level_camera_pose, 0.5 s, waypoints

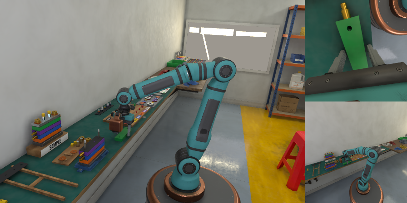R -131 625 1236, 0 100 0, 96 0 -28, 56. Base. Camera 1442, 2 32 95, 100 -6 0
R467656559500600500596500472056 B500500500

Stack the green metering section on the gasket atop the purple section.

R467657559500600500596500472034
